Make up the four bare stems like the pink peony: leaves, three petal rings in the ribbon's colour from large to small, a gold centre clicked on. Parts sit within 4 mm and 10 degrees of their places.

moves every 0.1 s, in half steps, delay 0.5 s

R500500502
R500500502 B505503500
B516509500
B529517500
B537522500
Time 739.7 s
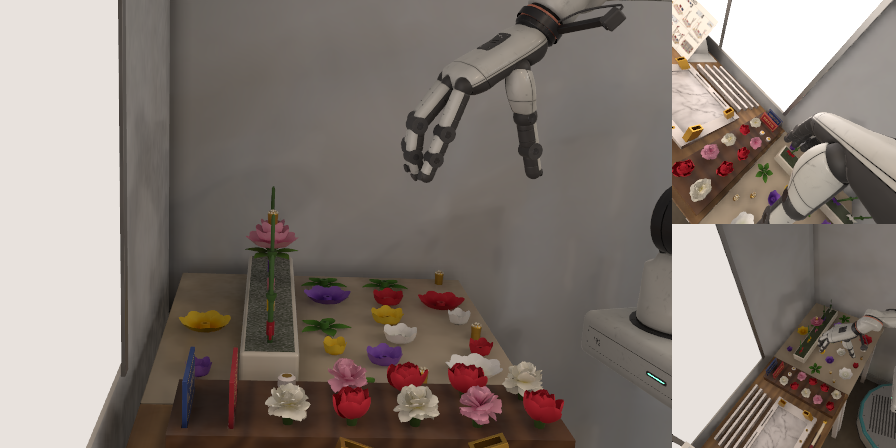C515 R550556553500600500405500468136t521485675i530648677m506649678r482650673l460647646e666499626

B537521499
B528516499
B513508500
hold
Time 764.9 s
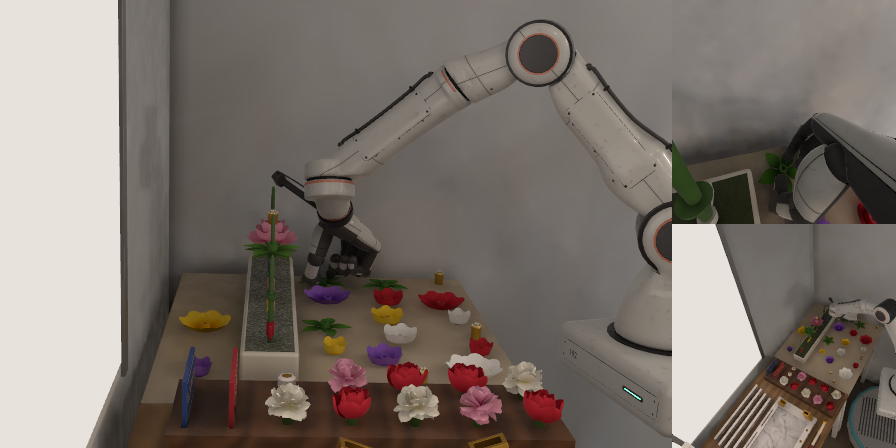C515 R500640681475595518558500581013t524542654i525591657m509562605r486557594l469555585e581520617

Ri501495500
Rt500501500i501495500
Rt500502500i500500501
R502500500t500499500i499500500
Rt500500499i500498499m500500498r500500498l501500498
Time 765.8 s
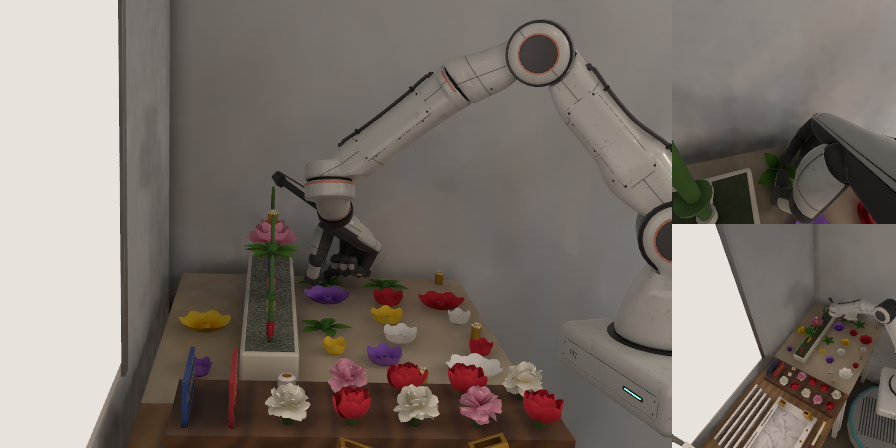C515 R500640681475595518558500581001t525550654i526582657m509562605r486557594l469555585e581520617

R502488500l500501498
R502474500i500498500r499501498
R502454498
R502434498
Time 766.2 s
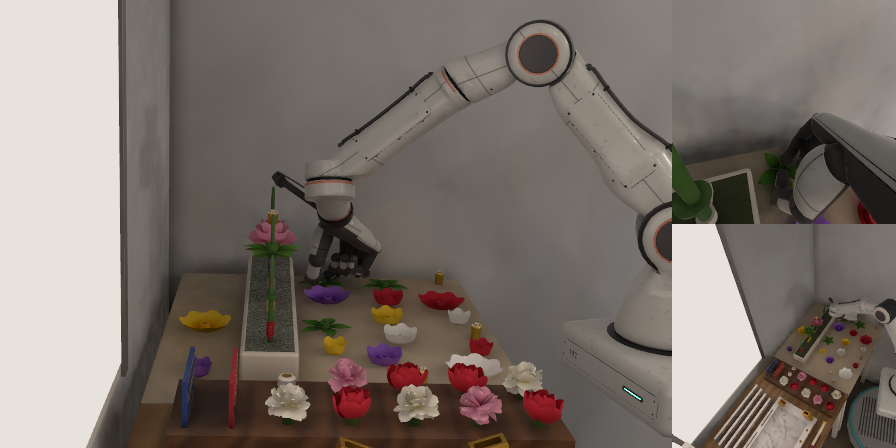C515 R500641681475595518558500581001t525549654i526581656m509562600r486557590l470556581e581520617

R500410498500498500500
R500396496500492500500
R500388494500480500500
R500392490500470500500
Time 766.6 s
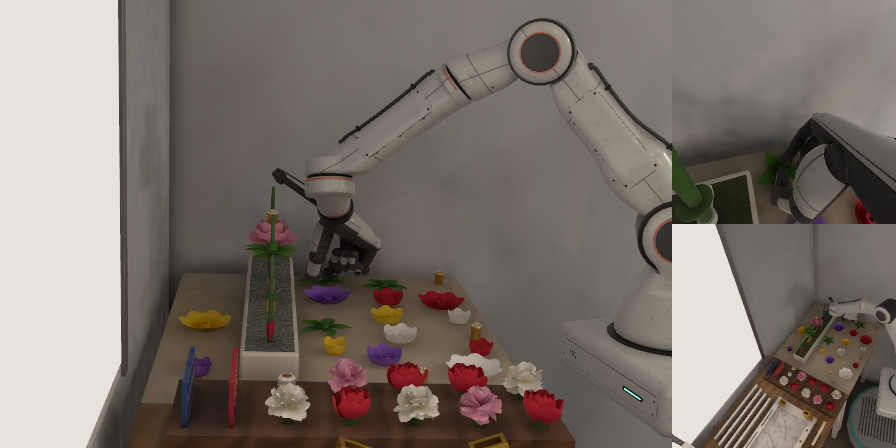C515 R500638681475595518558500581001t525550654i526581656m509562597r486558587l470557579e582519617

R497398486500466500500
R495410478500464500500
R488422469500464500500
R482434461500466500500
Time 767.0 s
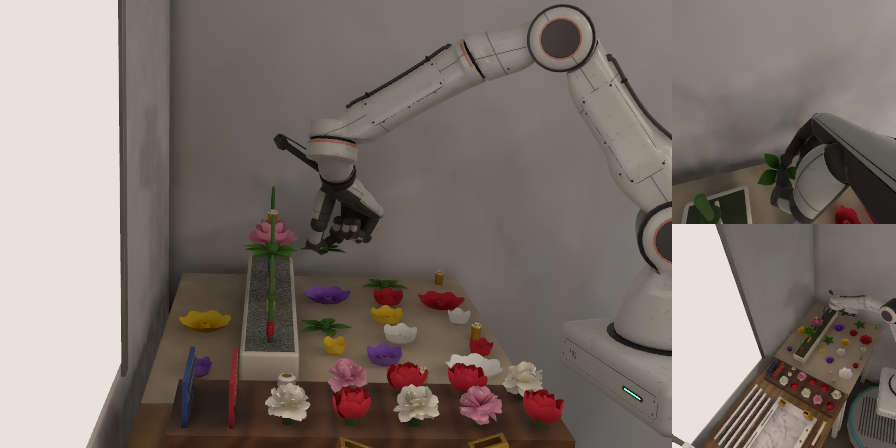C515 R499620680475595517556500583000t525550654i526581657m509562597r486558586l469557578e590513615

R468446457500466500500
R452460462500468502500
R441474479500470502500
R436490495500472502500
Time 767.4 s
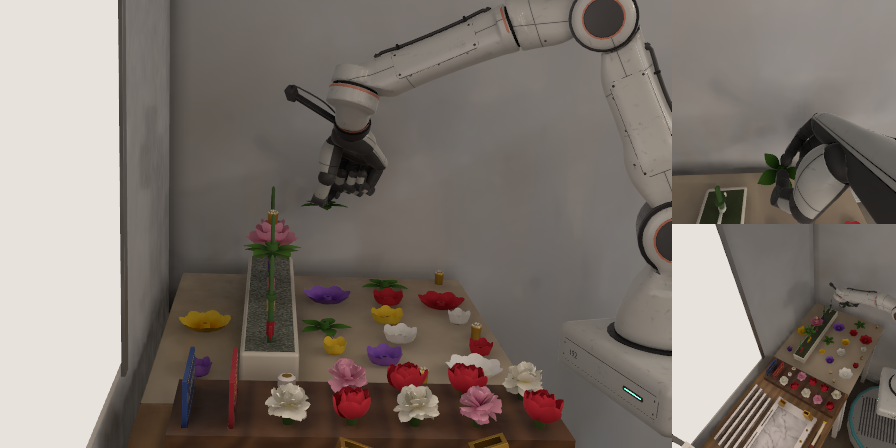C515 R498598677471595510533500594000t525550654i526581657m509562597r486558586l469557578e604505611

R436514509498474502500
R443528515498478502500
R463528512500484502500
R482520507500490504500
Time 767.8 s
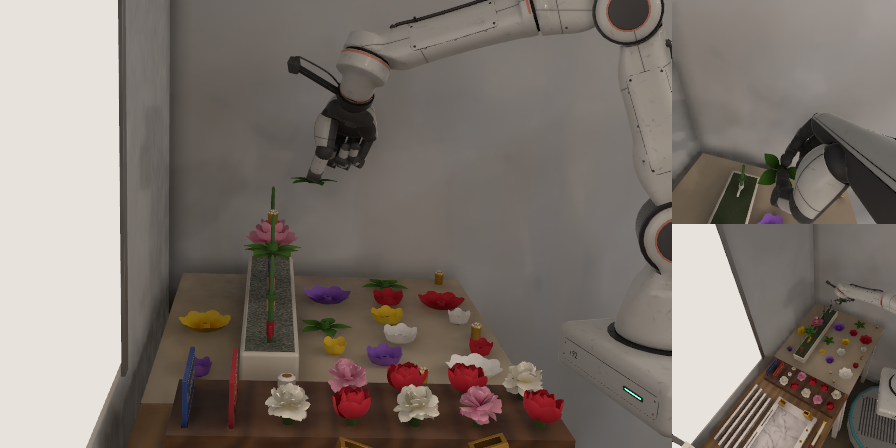C515 R491586668470595503509500600000t525550654i526581657m509562597r486558586l469557578e610502608

R496510502
hold
hold
R500500502
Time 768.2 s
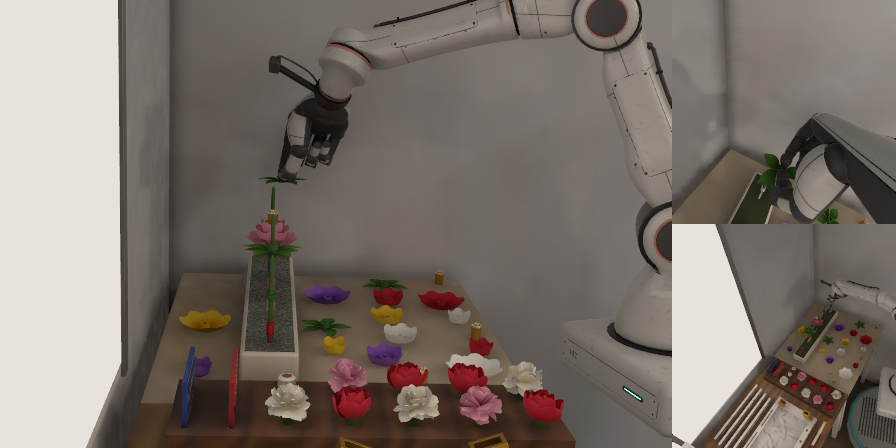C515 R477588668471596496489500599000t525550654i526581657m509562597r486558586l469557578e602506611

R500504502502500502500
R500510502
R502512500
R502516500t500502500i501497499
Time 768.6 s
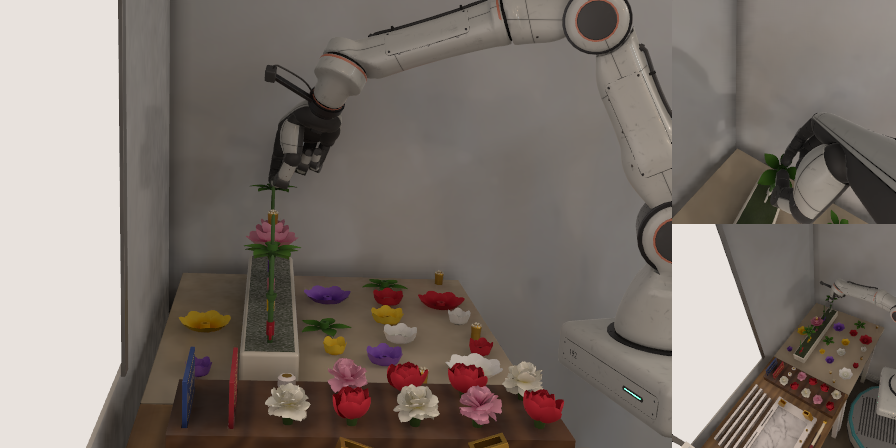C515 R475591669470595495484500599000t525550654i526581657m509562597r486558586l469557578e601506612

R502518500
R504524500
R504530500
R502534498
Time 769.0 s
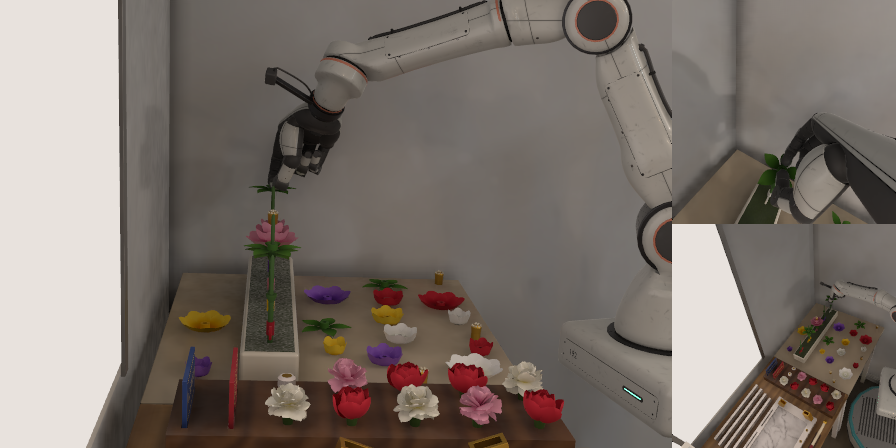C515 R474592669469595496484499599000t525550654i526581657m509562597r486558586l469557578e601507612

R502532498
R502528498
R502524500
R502516500
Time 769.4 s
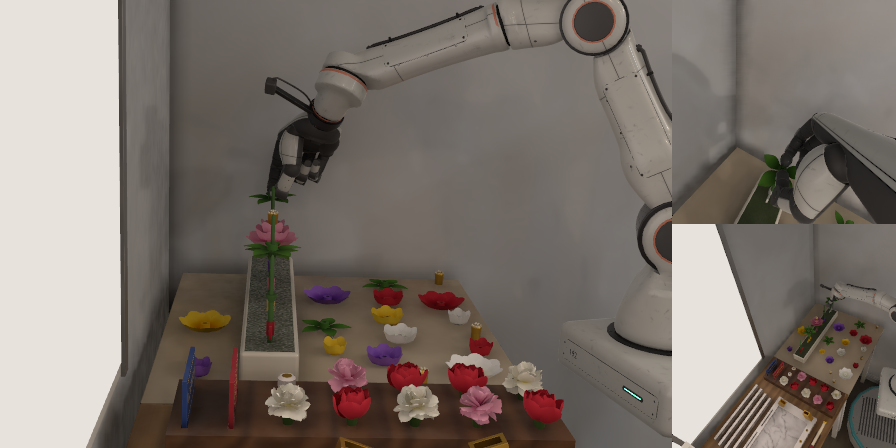C515 R474597669469595496484499599000t524549655i526580657m509562597r486558586l469557578e600507613

R502510500
R502504498
Ri500498499
Rt500501500i500499500
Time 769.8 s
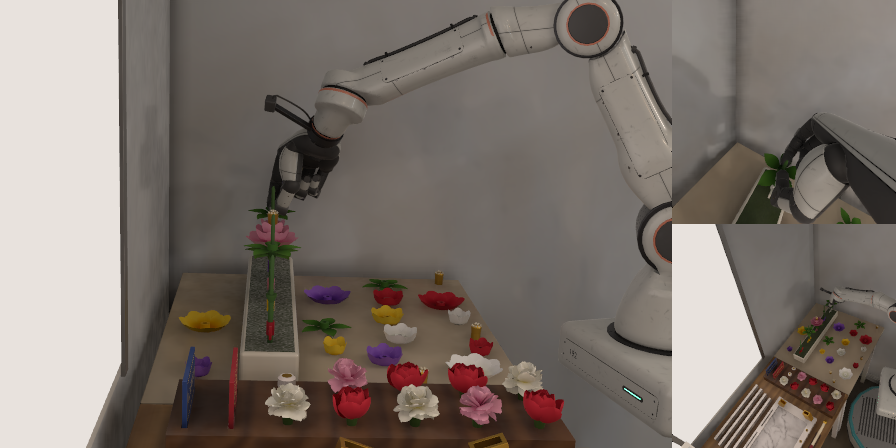C515 R474604669469595496484499599000t524550655i526580657m509562597r486558586l469557578e598508613

Rt500499500i500501500
Rt500498500
Rt500497500i500502500
Rt500497500i500503500
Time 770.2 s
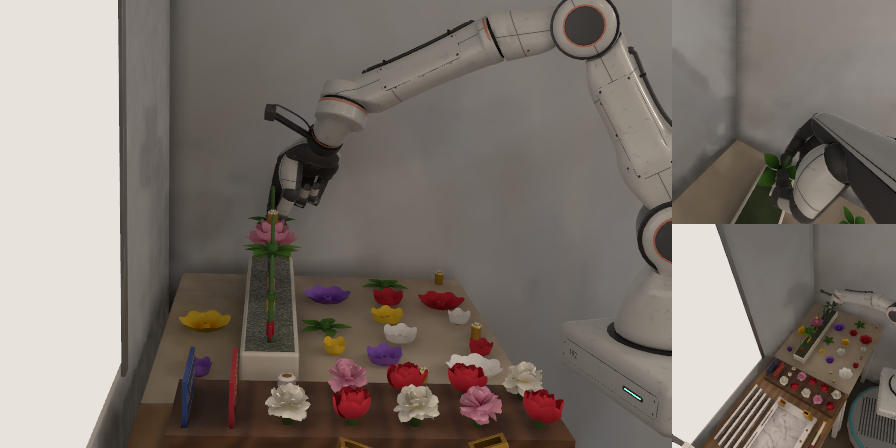C515 R474607669469595496484499599000t524550655i526580657m509562597r486558586l469557578e597509613

R502498500t500495500i499507500m500500501r500500501l500500501
Rt500495500i499508500m500500505r500500503l500500502
Rm500500506l500500502
Rm500500505r500500503l500500502
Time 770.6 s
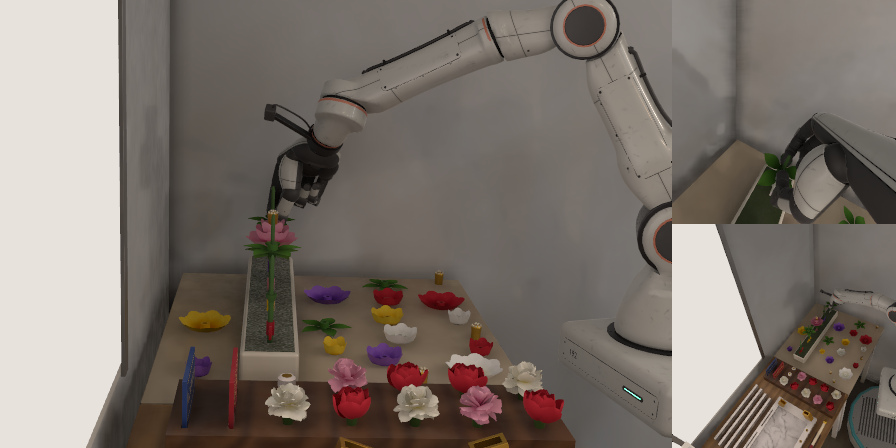C515 R474607669469595496484499599002t524548655i526582657m509562597r486558586l469557578e597509613

Rm500500503r500500503l501500502
Rm500500502r500500503l501500502
Rr500500503l501500502
Rl500499502
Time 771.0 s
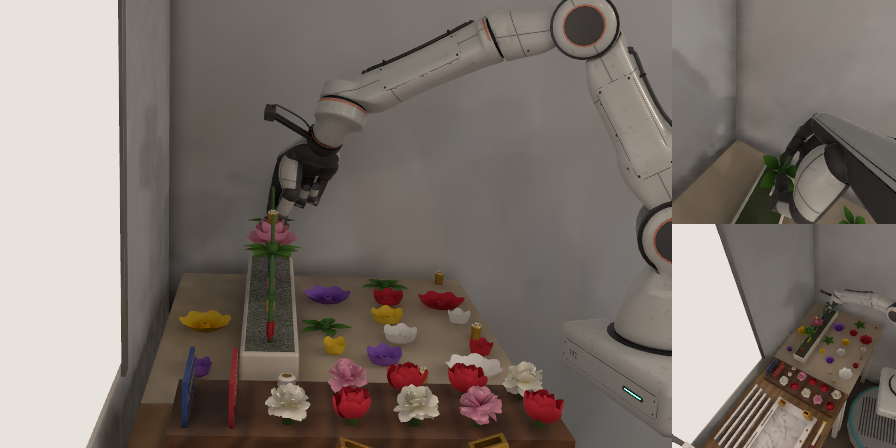C515 R474607669469595496484499599010t524544655i525589657m509562599r486558588l469557579e597509613

hold
Rl501499501
hold
R502496500
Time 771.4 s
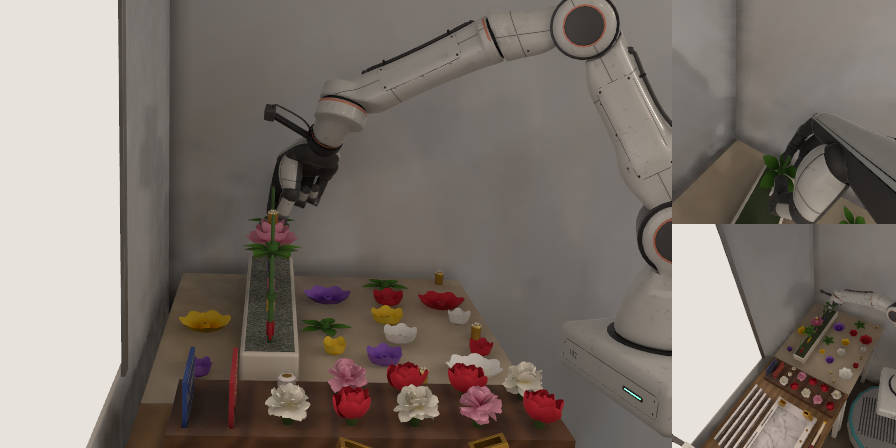C515 R474607669469595496484499599013t524542655i525591657m509561605r486558592l469557583e597509613

R502484500
R504470500
R514462501500502500500
R528462503500506498500
R554472505502512494500
R578486508501520488500
R597506509499528486500
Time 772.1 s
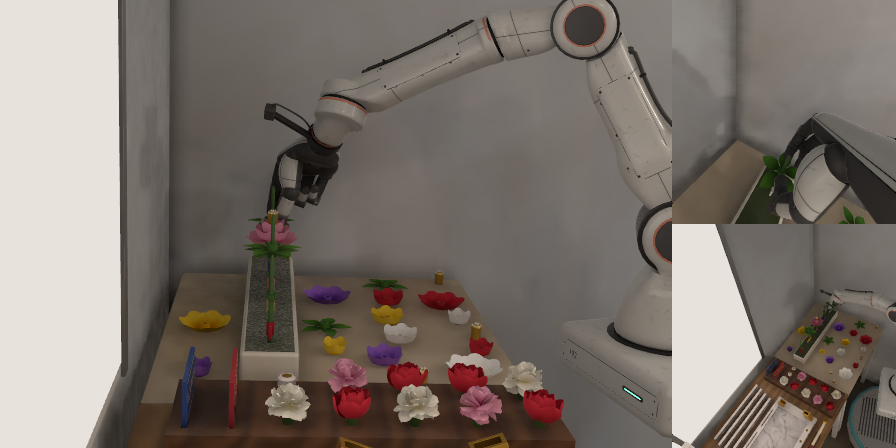C515 R474606669469595496484499599013t524542655i525591657m509561605r486558594l470556585e597509613

R602522507499530484500
R600538505497532482500
R594548503497534480500
R588560504497534480500
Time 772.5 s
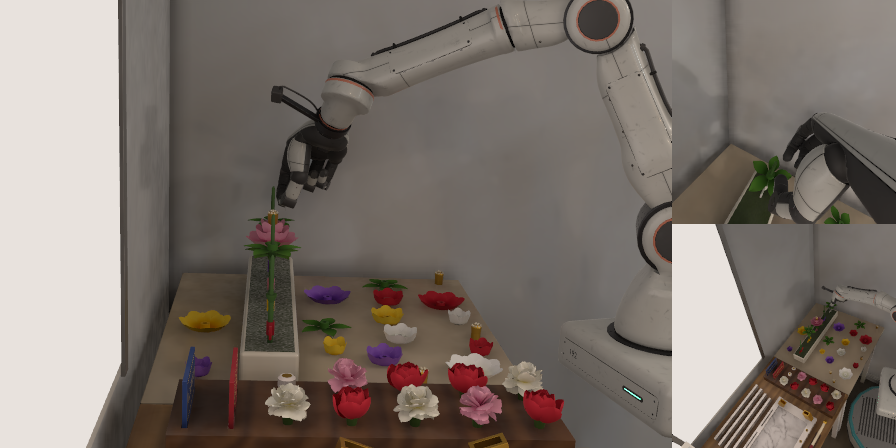C515 R480599670471596498489499599013t524542655i525591657m509561605r486558594l470556585e602506612

R584570506495534480500
R579576516493532482500
R573578527493530484500
R559574529495522486500
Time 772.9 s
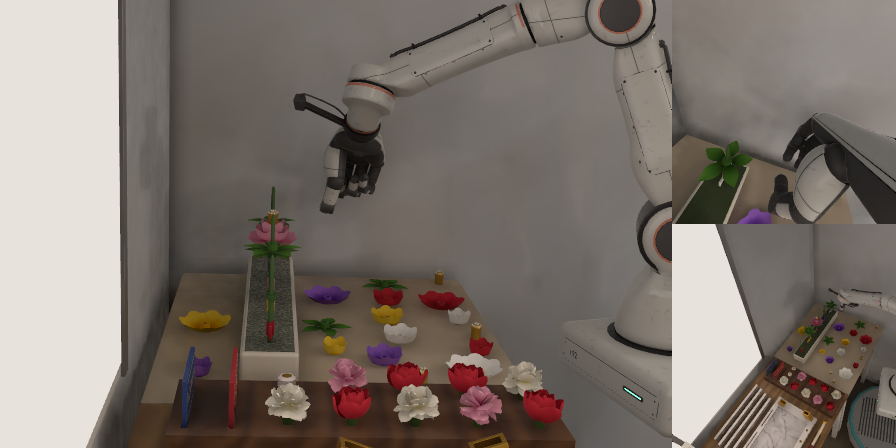C515 R502603672481598502511500599013t524542655i525591657m509561605r486558594l470556585e609503610

R543568526498516490500
R523552517
R510532506500502498500
R504512500
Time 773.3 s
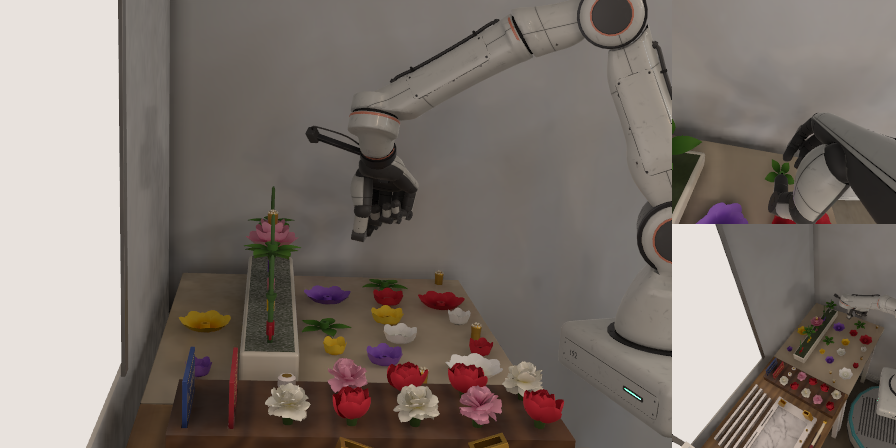C515 R521618674494600502535500594013t524542655i525591657m509561605r486557594l470556585e605505612

R502504498
hold
hold
hold
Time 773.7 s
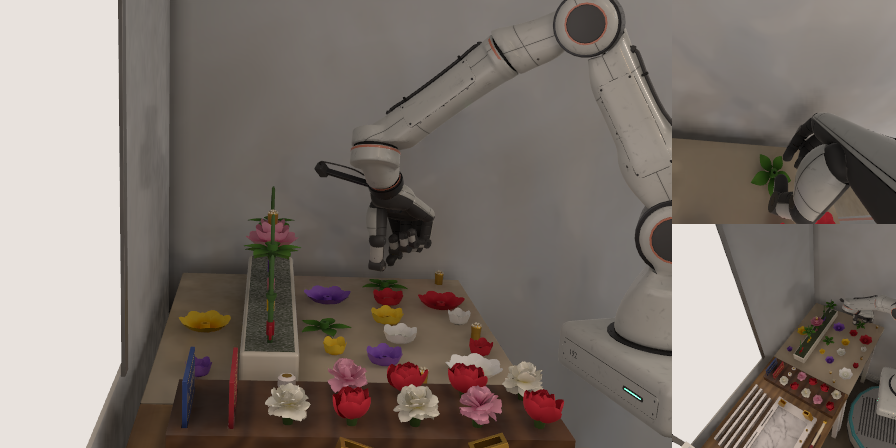C515 R531632680500600500546500589013t524542655i525591657m509561605r486558594l470556585e599508617

hold
R500498500
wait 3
R500510500
R500522500
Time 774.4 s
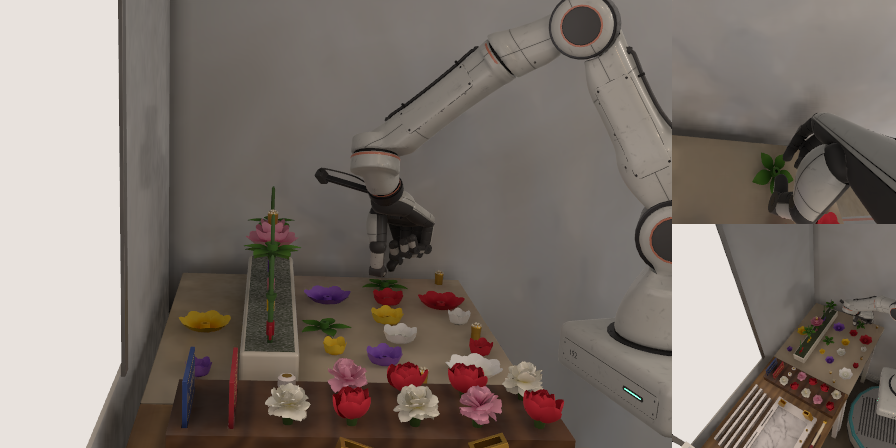C515 R531634680501600500546500589013t524542655i525591657m509561605r486558594l470556585e598509617

R502524500
R502520498
R502514498
R502508500
R502502500
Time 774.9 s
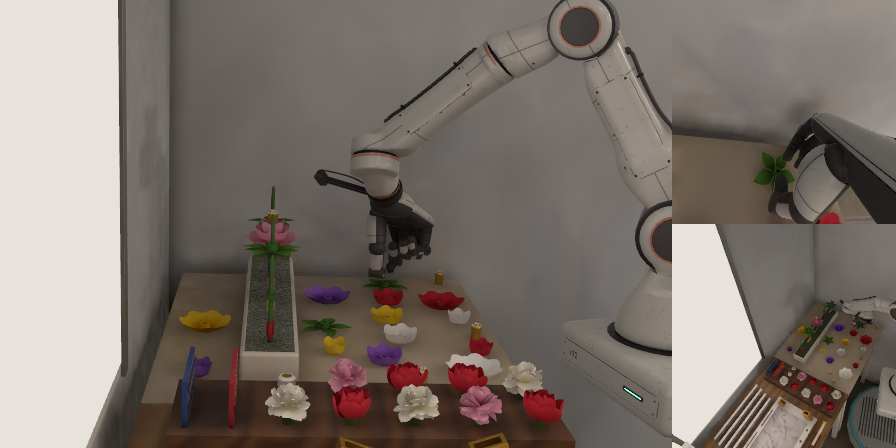C515 R531636680501600500546500589013t524542655i525591657m509561605r486558594l470556585e597509618

Ri499500500
Rt500503500i499497500
Rt500505500i500495500
hold
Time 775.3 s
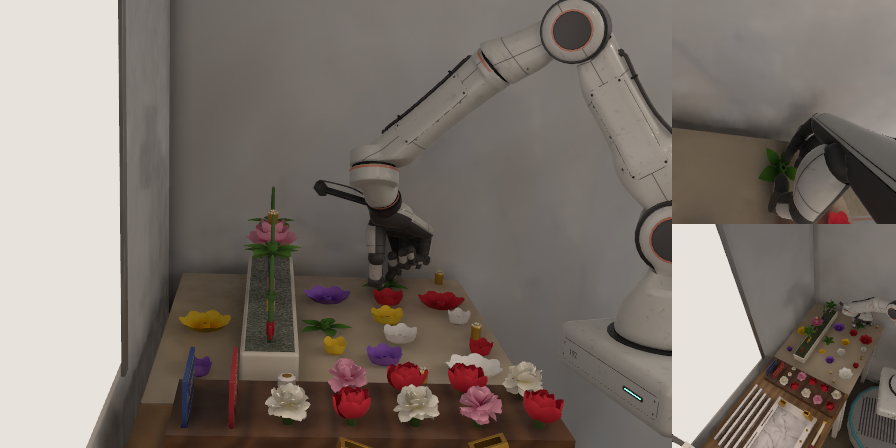C515 R531640680501600500546500589013t524542655i525591657m509561605r486558594l470556585e595511619

Rt500503500i500495500
Rt500502500i500495500
Rt500502500
Rt500503500i500496501
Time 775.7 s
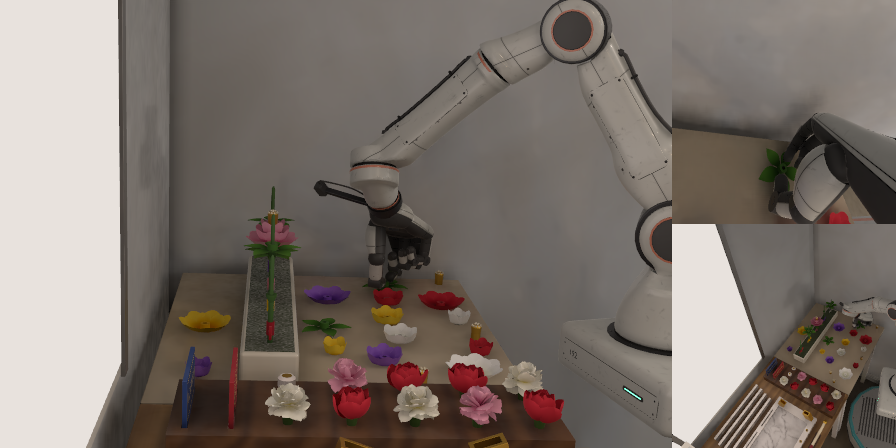C515 R531640680501600500546500589011t524543655i525589656m509561605r486558594l470556585e595511619

Rt500504500i500501501
Rt500504500i500502500
Rt500501499i500498499m500500499r500500499l500500499
Ri500496499m500500496r500500496l500501497
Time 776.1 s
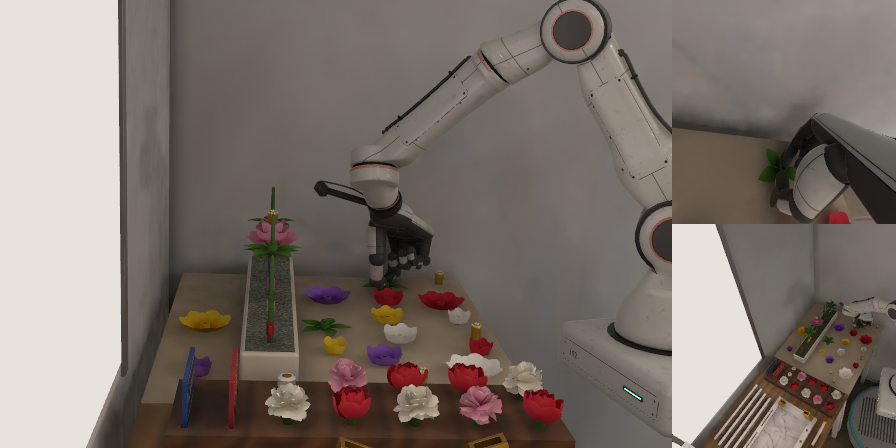C515 R531640680501600500546500589003t524548655i525583656m509561605r486558594l470556585e595511619

Rm500500495l501500496
Rt500502499m500500496r500500496l501501496
R500492500m500500496r500501496l500501497
R500480498
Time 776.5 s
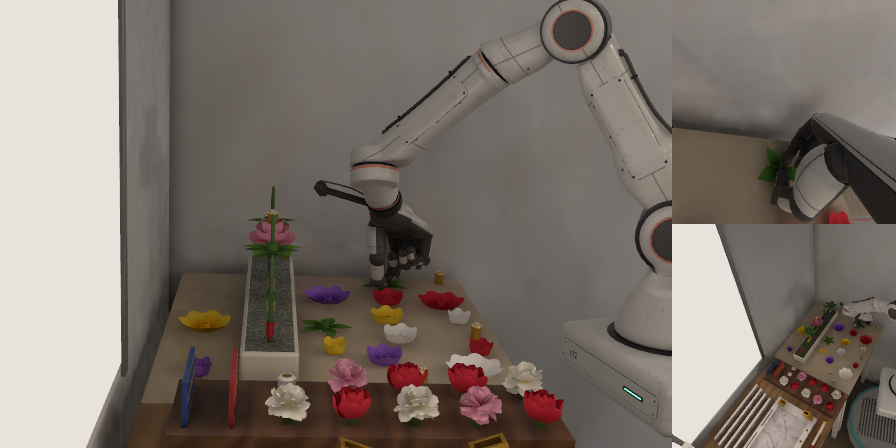C515 R531640680501600500546500589000t524551655i526583656m509562605r486558594l470556585e595511619

R498466494t501503499
R492456490
R479442479500492500500
R468426465500484500500
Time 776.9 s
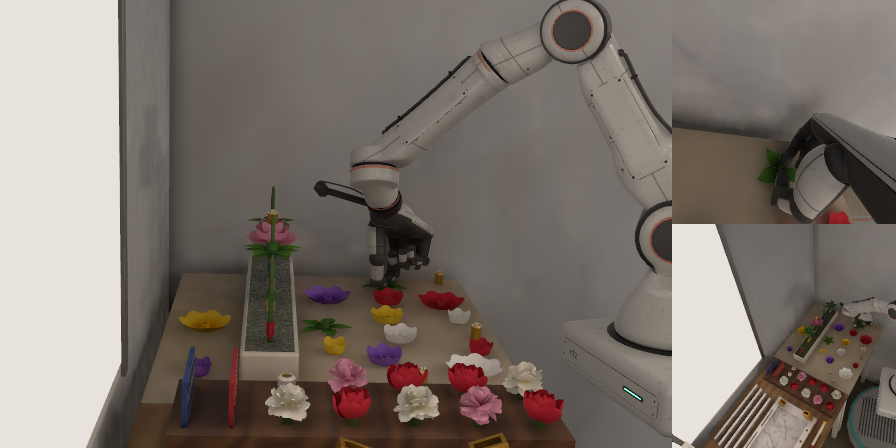C515 R531640680501600500546500589001t524549655i526580656m509562600r486557589l470557580e595511619

R464412460500480500500
R462408460500478500500
R464404464498476500500
R467402470498474500500
